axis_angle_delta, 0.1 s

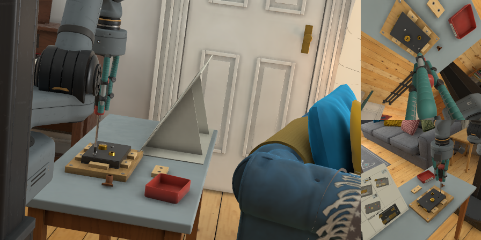R 566 -66 174, 0 0 -100, -12 -99 0, 28. Camera -883 -416 529, 97 9 -24, 13 -98 12

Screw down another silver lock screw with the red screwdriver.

rotation: 0.00 0.00 1.00 29.5; gripper: 0.0
